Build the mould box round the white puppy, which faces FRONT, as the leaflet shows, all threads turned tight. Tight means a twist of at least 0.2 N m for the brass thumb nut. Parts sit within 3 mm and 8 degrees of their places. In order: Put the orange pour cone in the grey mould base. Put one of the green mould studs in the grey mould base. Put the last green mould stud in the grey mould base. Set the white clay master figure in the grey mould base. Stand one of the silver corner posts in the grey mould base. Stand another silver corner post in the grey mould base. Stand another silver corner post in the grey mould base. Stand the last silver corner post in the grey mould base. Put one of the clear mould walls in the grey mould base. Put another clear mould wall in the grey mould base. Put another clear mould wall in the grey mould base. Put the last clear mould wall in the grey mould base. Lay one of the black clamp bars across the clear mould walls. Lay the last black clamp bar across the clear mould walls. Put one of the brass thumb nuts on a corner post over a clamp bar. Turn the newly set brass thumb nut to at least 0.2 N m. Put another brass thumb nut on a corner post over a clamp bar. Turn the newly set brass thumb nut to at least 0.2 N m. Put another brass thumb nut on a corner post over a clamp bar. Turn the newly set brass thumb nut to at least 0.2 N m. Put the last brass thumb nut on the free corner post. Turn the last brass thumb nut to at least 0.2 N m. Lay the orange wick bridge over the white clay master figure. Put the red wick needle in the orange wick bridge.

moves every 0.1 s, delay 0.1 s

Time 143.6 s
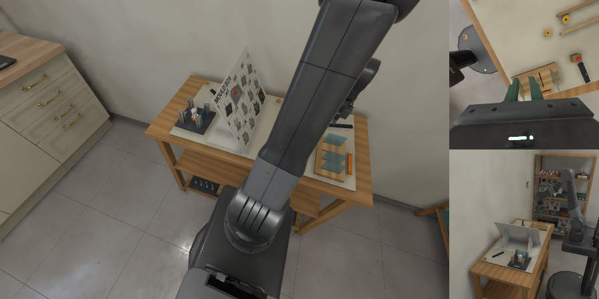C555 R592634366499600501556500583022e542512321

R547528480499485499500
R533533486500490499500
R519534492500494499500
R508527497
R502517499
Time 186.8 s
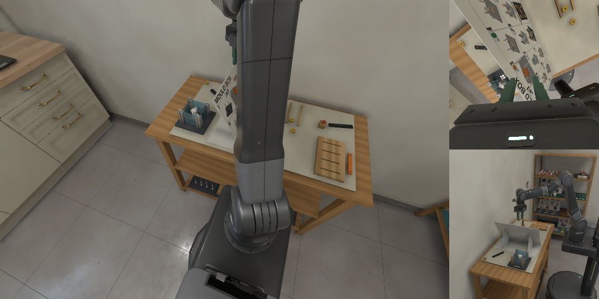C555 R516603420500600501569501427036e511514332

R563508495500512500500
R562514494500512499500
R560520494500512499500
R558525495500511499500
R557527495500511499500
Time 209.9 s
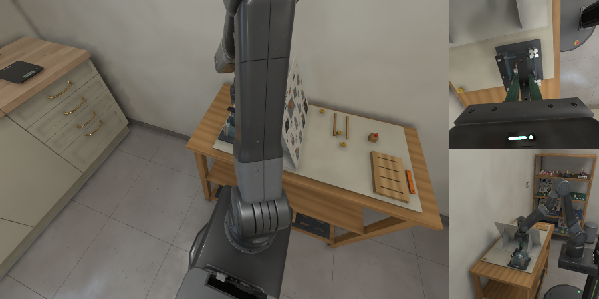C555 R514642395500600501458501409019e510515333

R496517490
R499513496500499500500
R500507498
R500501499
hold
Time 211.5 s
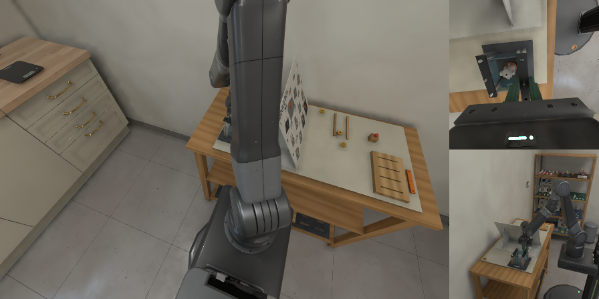C555 R511650390500600500462500407019e507516335

R501504499
R500504499
R500504499
R501504499
R501504499
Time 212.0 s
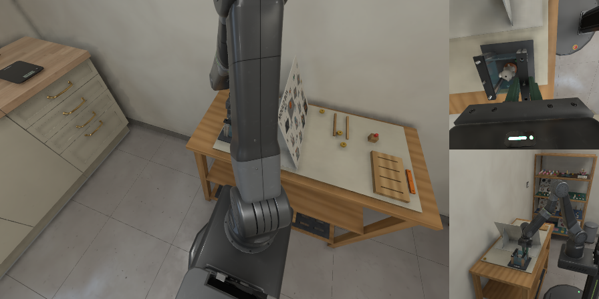C555 R511652390500600500462500407019e507517337

R500504499
R500504499
R500504499
R501504499
R501503499
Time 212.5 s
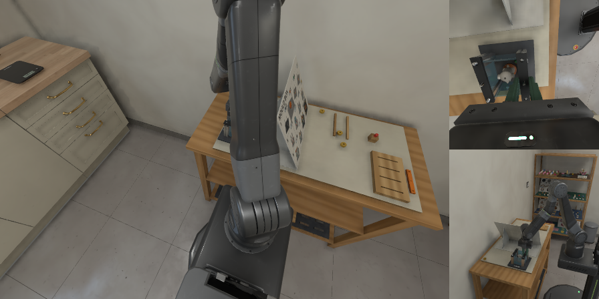C555 R511655390500600500462500407019e506518339

R500504499
R500504499
hold
hold
R500500499500500501510
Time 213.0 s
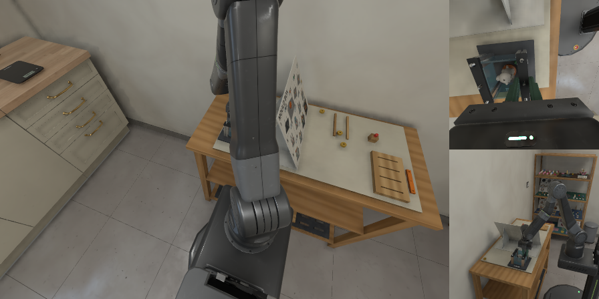C555 R511657390500600500462500407019e506519341

hold
R501500499500500500500
hold
hold
hold
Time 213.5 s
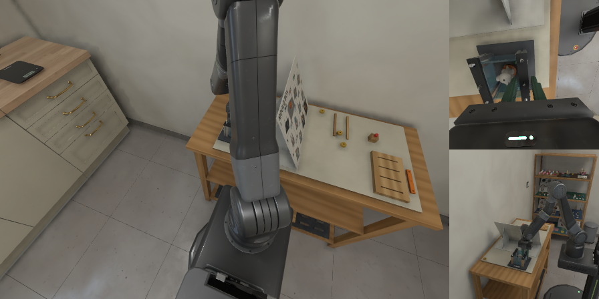C555 R511657390500600500462500407029e506519341

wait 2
R500490499
R500481500500499500500
R501472506500497500500
R503469515500494500500
R506477531500488500500
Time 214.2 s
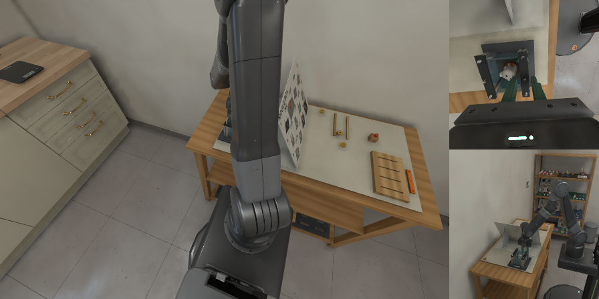C555 R511648392500600500465500406029e508516335

R509489546500482500512
R511498557500478500500
R511502561500476500500
R511505562500475500500
R511508562501475500500
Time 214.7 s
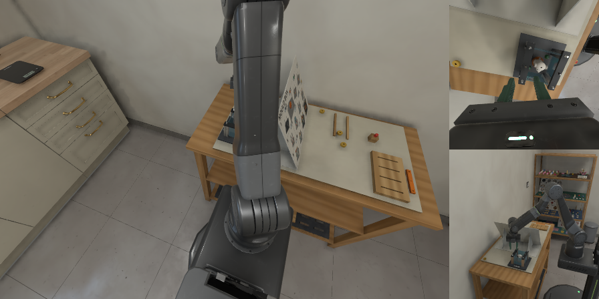C555 R516644416500600500498500400041e510523348

R511511561501475500500
R511514560501476500500
R511518559501476500500
R511521558501477500500
R510524556501478500500
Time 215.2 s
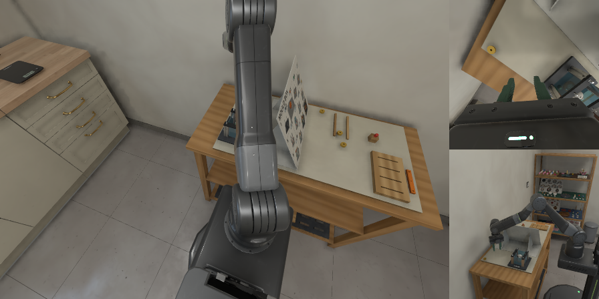C556 R522652453500600499547500412041e512551376

R509526552501479500500
R507528539501484500500
R505529526501489500500
R503523513501494500500
R501516504
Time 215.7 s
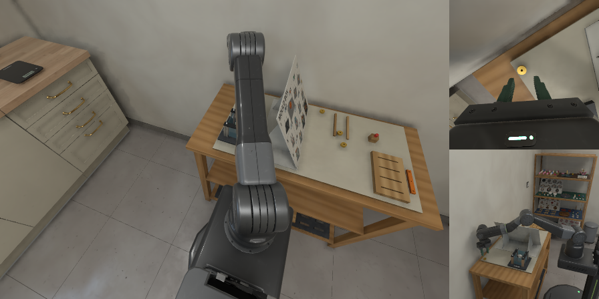C556 R526667475500600499571500430041e514577389

R500506500
hold
hold
hold
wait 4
R500504498500501500500
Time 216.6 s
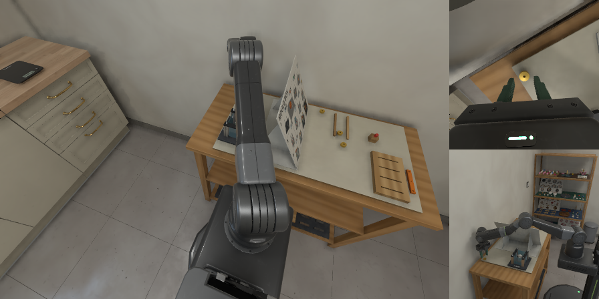C556 R526670476500600500572500430041e514578389

R500510498500503500500
R500515499500503500500
R500515499501502500500
R500511499
R501507498
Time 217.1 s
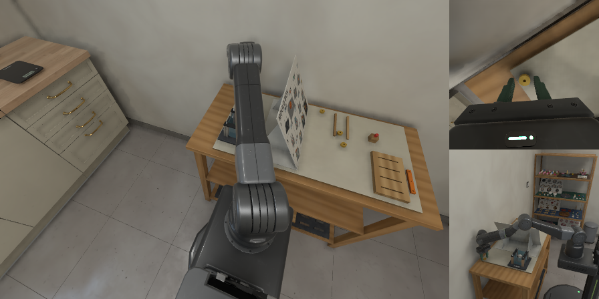C556 R526677475500600500569500428041e514581390

R501503499
hold
hold
R500499498500500500460
hold
hold
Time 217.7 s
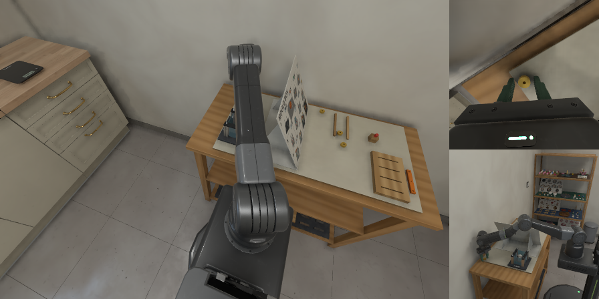C556 R526678475500600500569500428041e514583391

hold
hold
hold
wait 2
R501490499
R501481496500499500500
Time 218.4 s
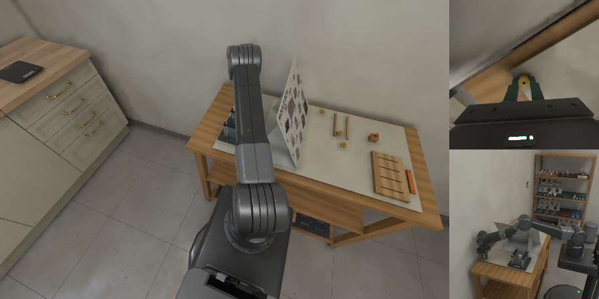C556 R526678475500600500569500428024e514582391

R502473485500495500500
R502471473500490500500
R503473457500484500500
R504479445500479500500
R505480439499476500500
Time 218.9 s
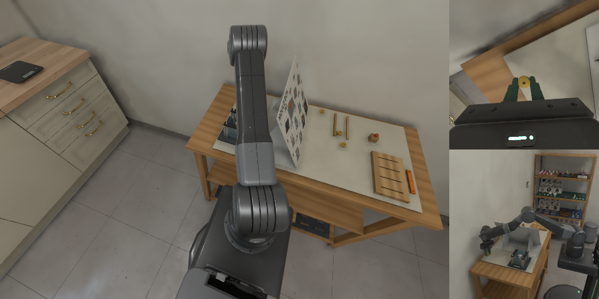C556 R526666464500600501579500439024e514563383

R505481438499476500500
R505481438499476500500
R505481439499476500500
R504481440499476500500
R504483442500478500500
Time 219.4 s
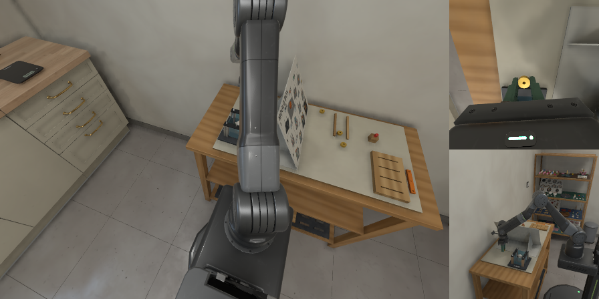C555 R529655429500600500599500484024e516532359

R504485450500481500500
R503488461499485500500
R502492474499490500500
R501495484499494500500
R501497492500497500500
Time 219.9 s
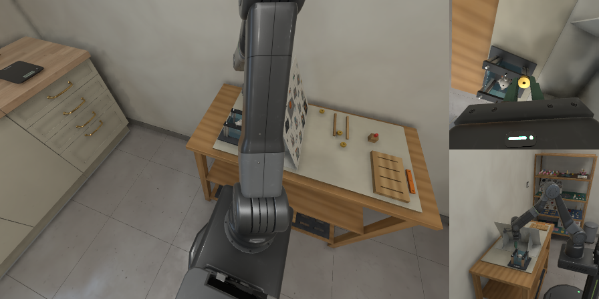C555 R531649408500600500599500512024e517522346

R500498497500499500500
R500499499
hold
hold
hold
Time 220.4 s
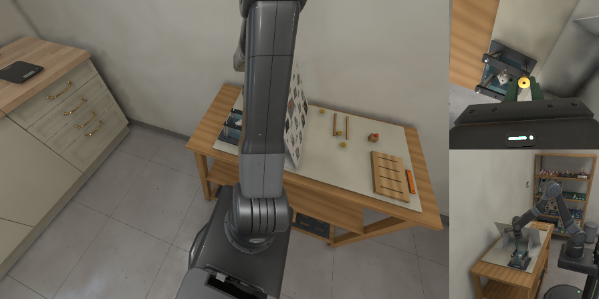C555 R531649406500600500599500514024e517521346

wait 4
R500501499
R500503499
R500504499
R500504499
R500504498
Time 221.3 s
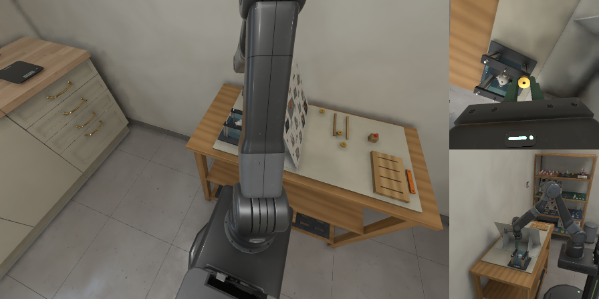C555 R531650407500600500599500514024e517522347

R500504498
R500504499
R500504499
R500503499
R501503499
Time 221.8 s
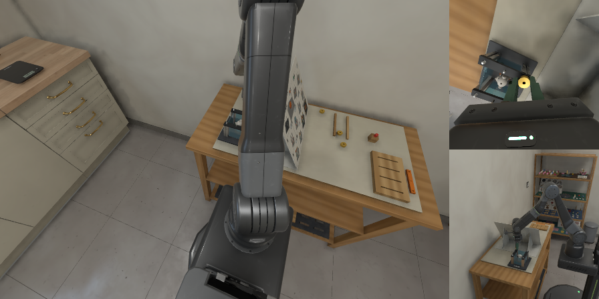C555 R531653406500600500599500514024e517523348

R500502499
hold
hold
R500501499500512500500
R500501499500526500500
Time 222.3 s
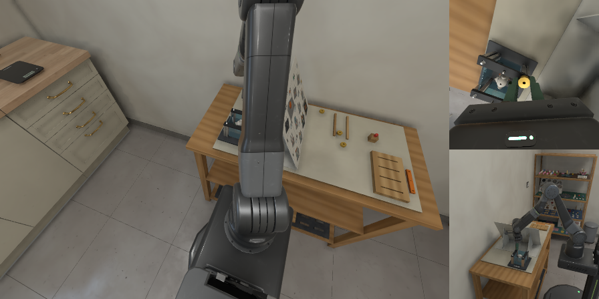C555 R531653407500600500599501512023e517524349

R500501499500540500500
R500501499500551500500
R500501499500556500500
R500501499500557500500
R501501499500557500500
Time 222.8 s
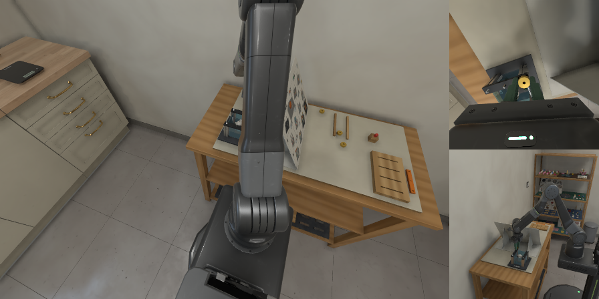C555 R531653407499600500574500433023e517523349

R501501499500557500500
R501501499500557500500
R501501499500557500500
R501501499500557500500
R501501499500558500500
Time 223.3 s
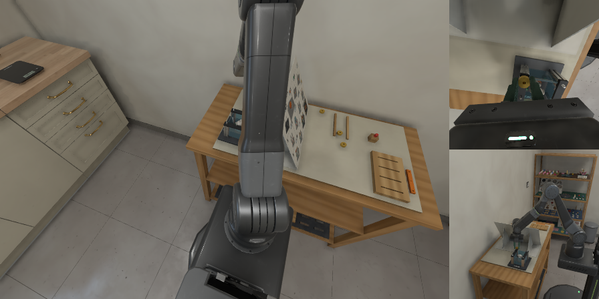C555 R531653407500600500467500406023e517523349

R501501499500558500500
R501501499500555500500
R501501499500545500500
R501501498500531500510
R501501498500507500509
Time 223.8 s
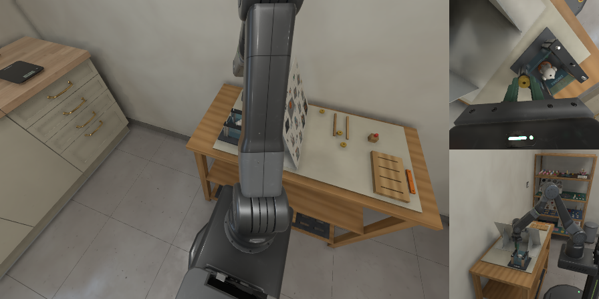C555 R531653407500600500408500461023e517524349

R501501498500483500500
R500501499500464500500
R500499499500452500500
R500499499500447500500
R500499499500446500500
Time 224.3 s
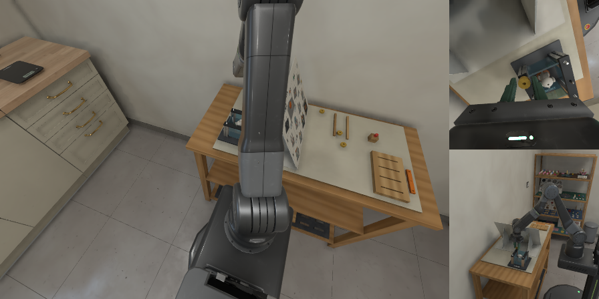C555 R531654407500600500440500420032e516524349

R500499499500445500500
R500499499500445500500
R500499498500446500500
R500499498500446500500
R500499499500446500500
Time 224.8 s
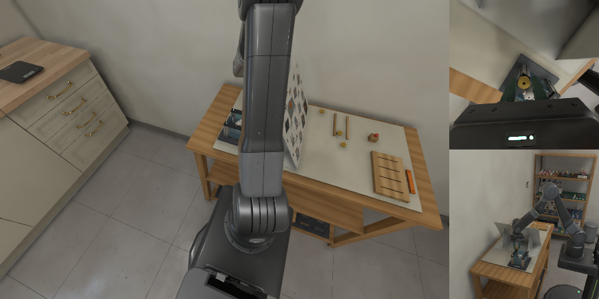C555 R531654406500600500537500407032e516524349

R501499499500446500500
R501500499500446500500
R500499499500446500500
R500499499500446500500
R500499499500448500468
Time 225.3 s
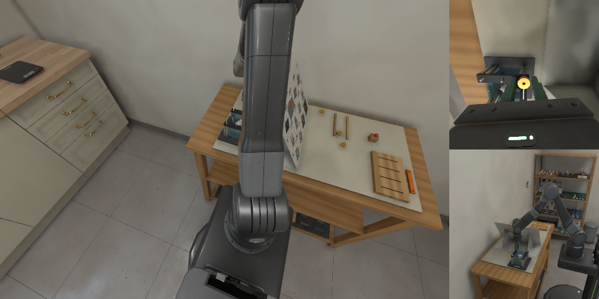C555 R531654407500600500600500494032e517524349

R500500499500457500500
R500499499500469500500
R500499498500484500500
hold
hold
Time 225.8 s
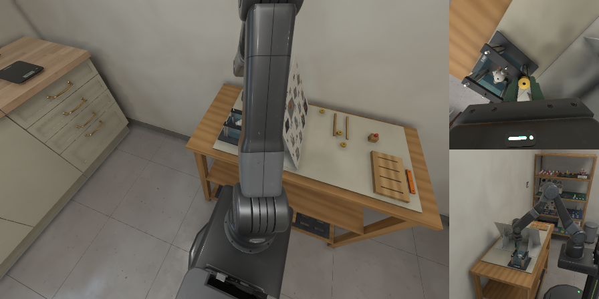C555 R531654407500600500591500541023e517524349

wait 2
R501499499500511500500
R501499499500524500500
R501499499500538500500
R500499499500549500500
R500499498500553500500
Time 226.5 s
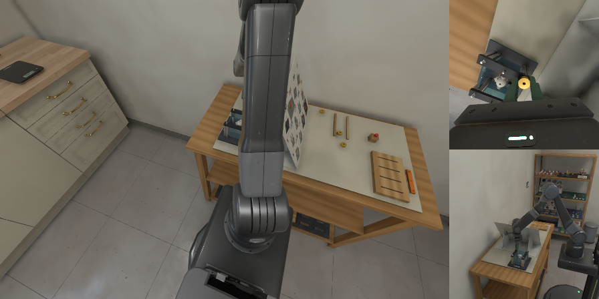C555 R531654407500600500600501508023e517524349

R500499498500554500500
R500499498500554500500
R500499499500554500500
R500499499500554500500
R500499499500554500500
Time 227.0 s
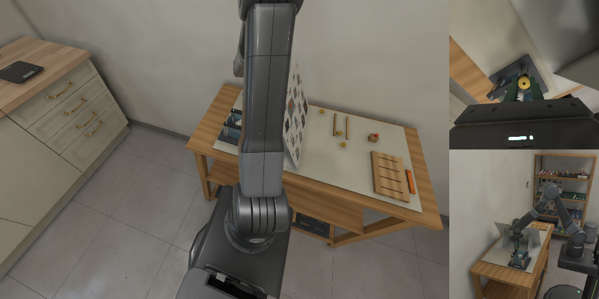C555 R531654406500600500560500420023e517524349

R500499499500554500500
R500499499500554500500
R500499499500554500500
R500499499500555500500
R500499499500555500500
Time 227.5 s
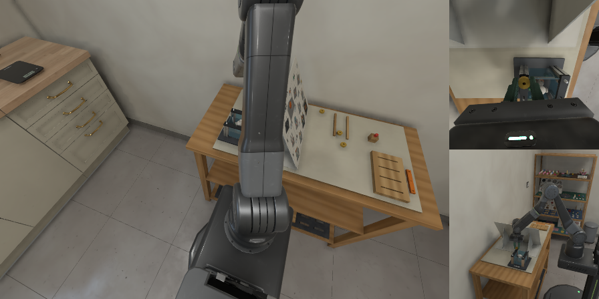C555 R531654407500600500463500407023e516524349

R500499499500552500500
R500499499500542500500
R500499499500529500510
R500499499500506500509
R500499499500482500500
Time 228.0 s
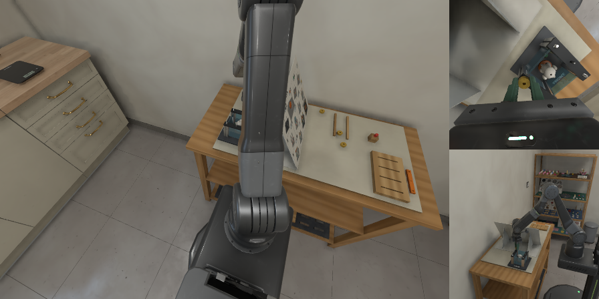C555 R531654406500600500406500466023e516524349

R500499499500463500500
R500499499500451500500
R500500499500447500500
R501500499500446500500
R501499498500446500500
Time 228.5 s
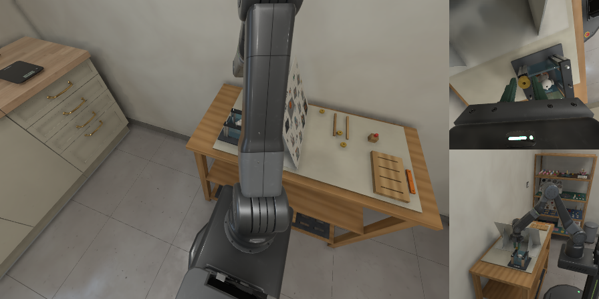C555 R531654407500600500449500414032e516524349

R500499498500446500500
R500499499500446500500
R500499499500446500500
R500499499500446500500
R500499499500446500500
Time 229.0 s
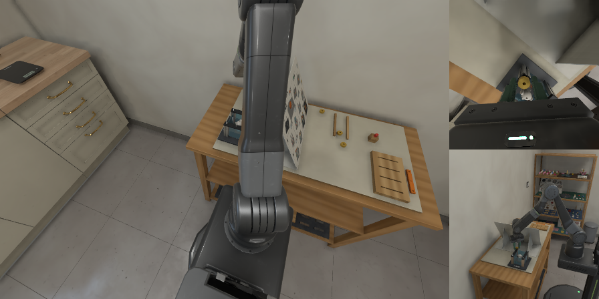C555 R531654407500600500546500411032e516524349

R500499499500446500500
R500500499500446500500
R500500499500446500500
R501499499500447500468
R501499498500457500500
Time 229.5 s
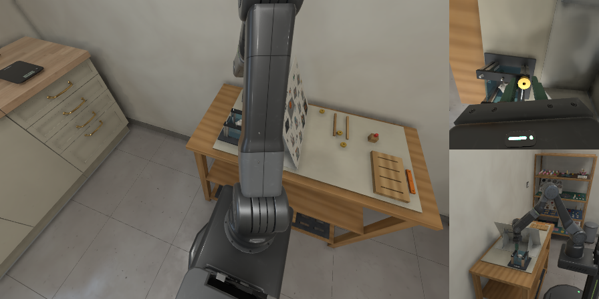C555 R531654407500600500600500493032e517524349

R500499498500469500500
R500499499500484500500
R500499499500495500500
hold
hold
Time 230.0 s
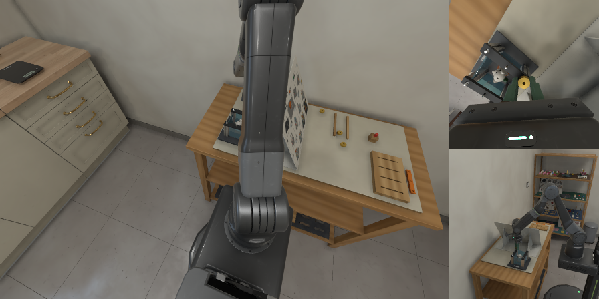C555 R531654406499600500591501541023e517524349

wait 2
R500499499500511500500
R500499499500525500500
R500499499500538500500
R500499499500548500500
R500499499500553500500
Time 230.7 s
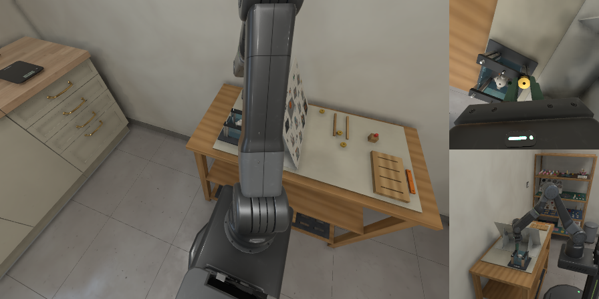C555 R531654406500600500600500499023e517524349

R501499499500554500500
R501499499500554500500
R501499499500554500500
R501499499500554500500
R501499499500554500500
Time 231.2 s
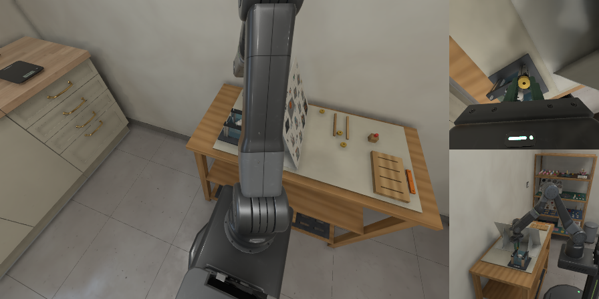C555 R531654406500600500551500414023e517524349

R501499499500555500500
R501499499500555500500
R501499499500554500500
R501499499500554500500
R501499499500554500500
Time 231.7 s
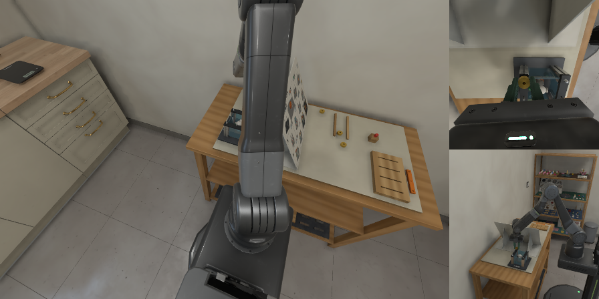C555 R531654407500600500462500407023e517524349

R501499499500552500500
R501499498500543500500
R501499498500529500510
R501499498500505500509
R501499498500482500500
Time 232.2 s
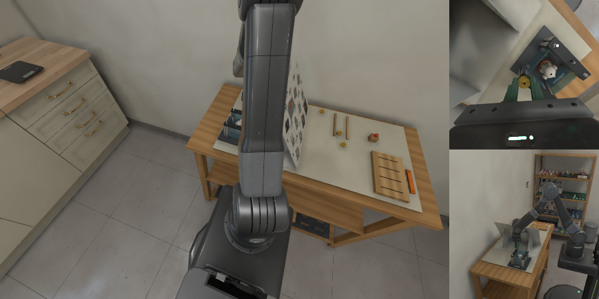C555 R531654407500600500406500466023e517524349

R501499498500463500500
R501499498500451500500
R500499499500446500500
R500500499500446500500
R500500499500446500500
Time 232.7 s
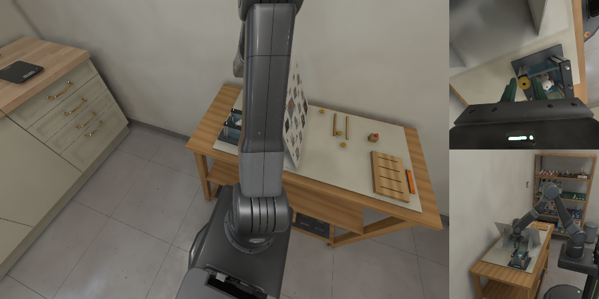C555 R531654406500600500458500409032e516524349

R500499499500446500500
R500499499500446500500
R500499499500446500500
R500499499500446500500
R500499499500446500500
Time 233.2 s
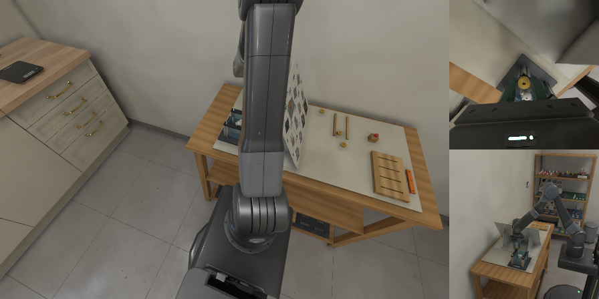C555 R531654407500600500546500411032e516524349

R500499499500446500500
R500499499500446500500
R500500498500446500500
R500500498500447500468
R500499499500457500500
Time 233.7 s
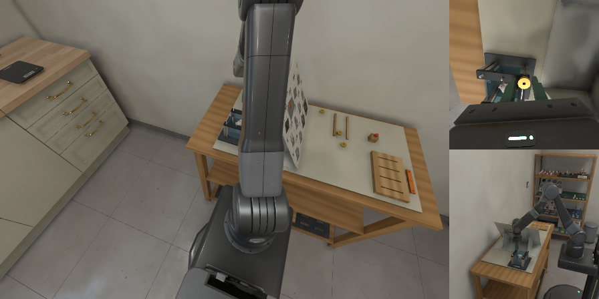C555 R531654407500600500600500493032e517524349

R501499499500469500500
R501499499500484500500
R500499499500495500500
hold
hold
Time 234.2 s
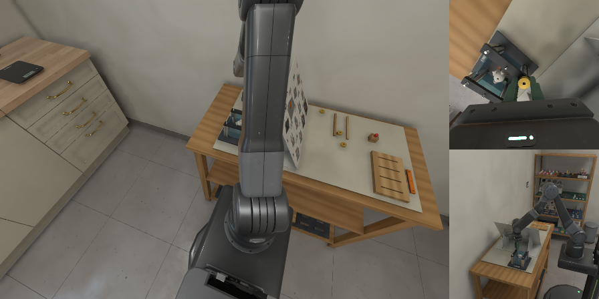C555 R531654407500600500591500541024e517524349

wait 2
R501499499500511500500
R501499499500525500500
R501499499500538500500
R500499499500548500500
R500499499500553500500
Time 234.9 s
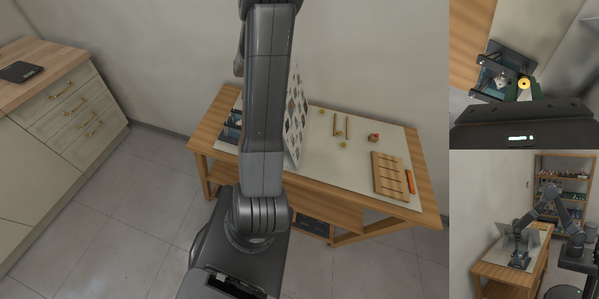C555 R531654407500600500600500508024e517524349

R500499499500554500500
R500499499500554500500
R500499499500555500500
R500499499500555500500
R500499499500554500500
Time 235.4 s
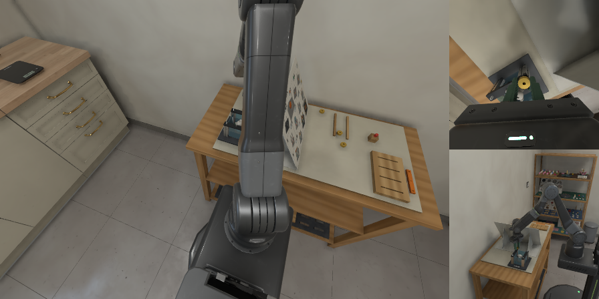C555 R531654407500600500551500414024e517524349

R500499499500554500500
R500499499500554500500
R500499499500554500500
R500499499500554500500
R500499499500554500500
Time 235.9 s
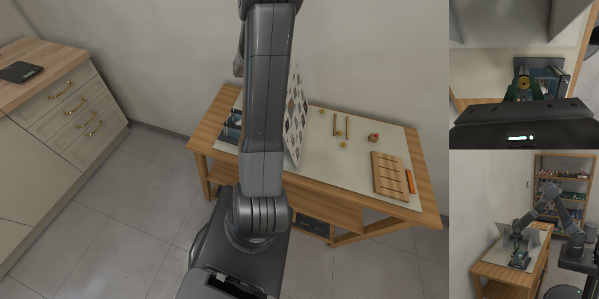C555 R531654407500600500462500407024e516524349

R500499499500552500500
R500499499500543500500
R500499499500529500510
R500499499500505500508
R500499499500482500500
